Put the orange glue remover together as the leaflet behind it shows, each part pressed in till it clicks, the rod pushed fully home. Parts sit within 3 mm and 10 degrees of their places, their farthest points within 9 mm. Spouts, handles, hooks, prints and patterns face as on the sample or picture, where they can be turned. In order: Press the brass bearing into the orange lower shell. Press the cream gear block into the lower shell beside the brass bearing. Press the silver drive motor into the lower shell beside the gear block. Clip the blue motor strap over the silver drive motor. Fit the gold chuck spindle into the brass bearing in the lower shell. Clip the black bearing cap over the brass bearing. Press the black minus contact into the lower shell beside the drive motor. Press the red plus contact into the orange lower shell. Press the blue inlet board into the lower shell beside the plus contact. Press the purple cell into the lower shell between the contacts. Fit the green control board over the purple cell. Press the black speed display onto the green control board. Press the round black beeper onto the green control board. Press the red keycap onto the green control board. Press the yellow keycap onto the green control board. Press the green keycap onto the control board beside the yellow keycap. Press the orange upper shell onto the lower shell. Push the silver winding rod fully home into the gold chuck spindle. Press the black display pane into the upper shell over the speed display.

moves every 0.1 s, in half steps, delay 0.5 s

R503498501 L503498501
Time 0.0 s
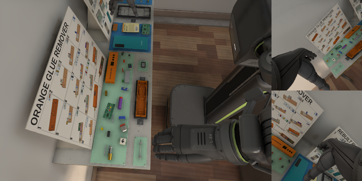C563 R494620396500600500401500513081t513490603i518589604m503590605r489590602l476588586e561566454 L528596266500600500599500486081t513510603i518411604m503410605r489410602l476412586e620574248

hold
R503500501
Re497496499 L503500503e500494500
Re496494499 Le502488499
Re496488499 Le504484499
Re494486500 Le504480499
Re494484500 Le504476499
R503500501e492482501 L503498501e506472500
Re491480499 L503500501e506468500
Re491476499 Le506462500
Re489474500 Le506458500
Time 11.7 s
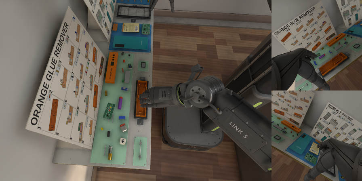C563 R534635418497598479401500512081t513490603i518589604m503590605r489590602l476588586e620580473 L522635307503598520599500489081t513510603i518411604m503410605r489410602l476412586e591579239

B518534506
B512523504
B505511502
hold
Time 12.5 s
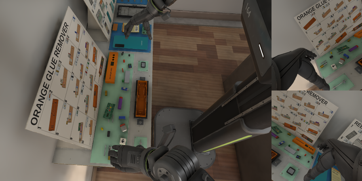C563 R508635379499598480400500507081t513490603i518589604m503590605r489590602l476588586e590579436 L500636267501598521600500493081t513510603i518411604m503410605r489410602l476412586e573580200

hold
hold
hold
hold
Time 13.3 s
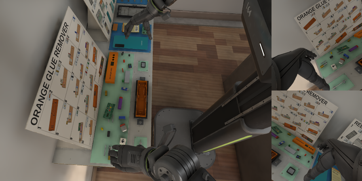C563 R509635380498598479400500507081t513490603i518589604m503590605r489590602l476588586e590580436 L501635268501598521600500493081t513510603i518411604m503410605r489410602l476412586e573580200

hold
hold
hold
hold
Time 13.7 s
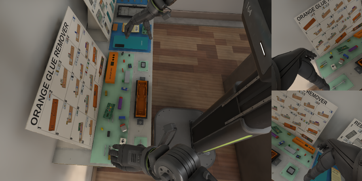C563 R509635380498598479400500507081t513490603i518589604m503590605r489590602l476588586e590580436 L501635268501598521600500493081t513510603i518411604m503410605r489410602l476412586e573580200

Lm500501500
Li498500500m500513500r500507501l500501501
Li497500500m500540488r500532497l501517506
Li496500500m501546471r501553476l505544499
Li497500500m502535461r502546460l506553476
Lm502515469r501523459l504535460
Li499500500
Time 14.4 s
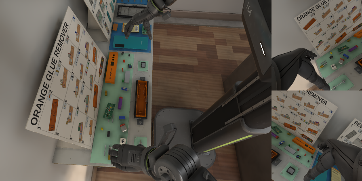C563 R509635380498598479400500507081t513490603i518589604m503590605r489590602l476588586e590580436 L501635268501598521600500493081t513510603i518411604m503411605r489410602l476412586e573580200

Ll500500485
Lr500499497l501500498
Lt500495501i500506501r500500498l500500498
L501500502500502500500t500489501i500511501
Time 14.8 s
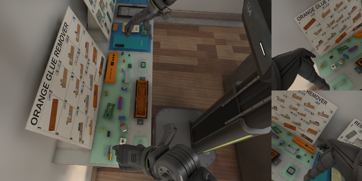C563 R509635380498598479400500507081t513490603i518589604m503590605r489590602l476588586e590580436 L501635268501598521600500493061t513510603i513411604m505462568r491467566l482468567e573580200

L498502511498506501500t500488501i500511501
L491508524496516501500t500487500i500511500
L485514541492526501500t500488500i500513500
L478520559488536502500t500488500i500512500
L472524571486544503500t500488500i500511500
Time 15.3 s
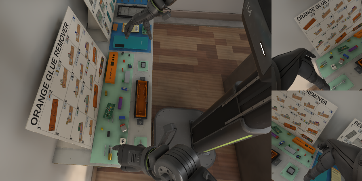C563 R509635380498598479400500507081t513490603i518589604m503590605r489590602l476588586e590580436 L501635268501598521600500493059t513510604i513413604m505463563r491466556l482468552e573580200

L470526578487550505500t501488499i501511499m500500499r500500499l501500499
L467526581487552507500t500502500i500501500m500501500r501500500
L470526583487552507500t499500500i500501500
L470526583488552508500t500492498i500509498m500500499
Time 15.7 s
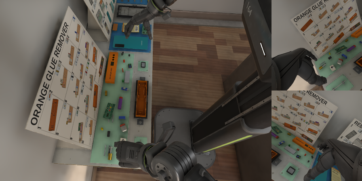C563 R509635380498598479400500507081t513490603i518589604m503590605r489590602l476588586e590580436 L500636270502598519599500487035t513494605i513429605m505463563r491466555l482467551e571582202

L470526583488552508500t502472492i503526491m500500498r500499498l500499498
L470526583488552508500t500497500i500501500m500499500r499500500l500499500
L469526581489552510500t500508502i499489503m500500501l500500501
L470526583489552512500
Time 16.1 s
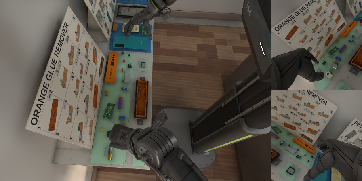C563 R509635380498598479400500507081t513490603i518589604m503590605r489590602l476588586e590580436 L495641281504599511593500463017t513482604i513441605m505463562r492466555l482468550e562589209

L469528581489552512500r500500501
L469528581491552512500
L469528581492552513500
L469526581495552515500
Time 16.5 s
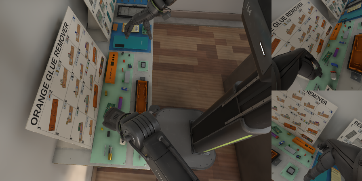C563 R509635380498598479400500507081t513490603i518589604m503590605r489590602l476588586e590580436 L490645294502600503579500439000t514467601i514456601m506464561r492466554l482467549e552594218

L471526580495552515500
L470526578495552515500
L470526578495552515500
L472524571496548514500
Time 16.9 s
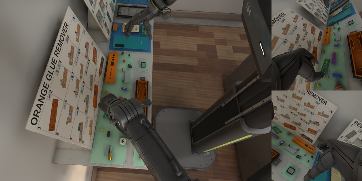C563 R509635380498598479400500507081t513490603i518589604m503590605r489590602l476588586e590580436 L485650307497600497559500419017t513481604i513440606m506463562r491466555l482467550e541596228

L477520561498542513500
L482514546500532511500
L491510529
L496504514501510504500
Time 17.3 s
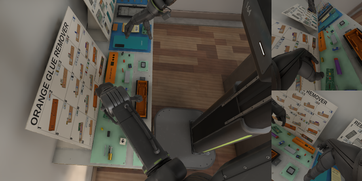C563 R509635380498598479400500507081t513490603i518589604m503590605r489590602l476588586e590580436 L480654319489599496534500406017t513482604i513440606m506464562r492466556l482467550e532595238

L499502504501504502500
hold
hold
hold
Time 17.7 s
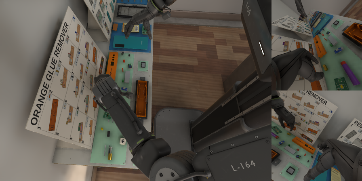C563 R509635380498598479400500507081t513490603i518589604m503590605r489590602l476588586e590580436 L475658330481598498511500401017t513482604i513440606m506464562r492466556l482467550e526594249

hold
hold
L502498495
hold
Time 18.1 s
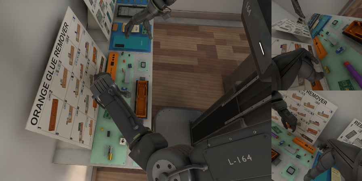C563 R509635380498598479400500507081t513490603i518589604m503590605r489590602l476588586e590580436 L474659332479598499507500400017t513482604i513440606m506464562r492466556l482467550e525594252

hold
hold
L503500497
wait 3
L501498497
hold
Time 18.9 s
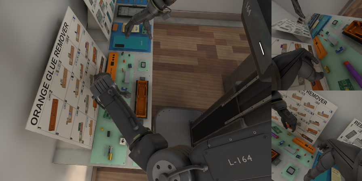C563 R509635380498598479400500507081t513490603i518589604m503590605r489590602l476588586e590580436 L474659331479598499507500400017t513482604i513440606m506464562r492466556l482467550e525594251

hold
L501500497
L503504497
L503514497
L505526496
L505534496
L503536497
L503532497
L501528497
hold
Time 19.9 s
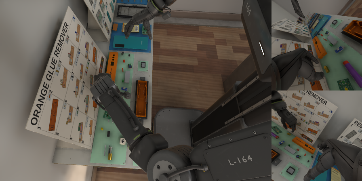C563 R509635380498598479400500507081t513490603i518589604m503590605r489590602l476588586e590580436 L474659331479598499507500400017t513482604i513440606m506464562r492466556l482467550e525594251

L501512497
hold
hold
hold
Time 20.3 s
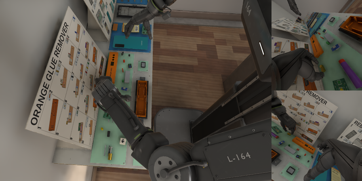C563 R509635380498598479400500507081t513490603i518589604m503590605r489590602l476588586e590580436 L475665331479598499507500400017t513482604i513440606m506464562r492466556l482467550e526595253

hold
Lt500497500i500503500
Lt500495500i500506500
hold
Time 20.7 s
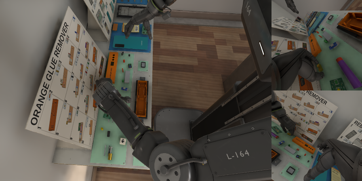C563 R509635380498598479400500507081t513490603i518589604m503590605r489590602l476588586e590580436 L475667331479598499507500400017t513482604i513440606m506464562r492466556l482467550e526596255

Lt499495500i500506500
Li500506500
Lt500499500i500503499
Lt501494498i501507497m500500498r500500498l500500498
Lt501492498i501507497m500500497
